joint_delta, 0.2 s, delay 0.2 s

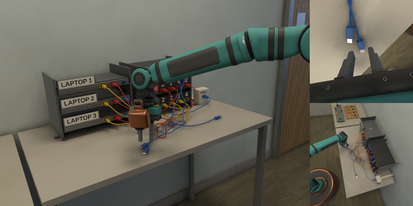R joints -43 8 99 10 74 -103, 519 482 55, -14 10 -98, -60 -80 0, 31. Camera -329 789 471, 88 -37 -30, -40 -92 -5

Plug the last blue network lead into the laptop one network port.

R496506521502472500500
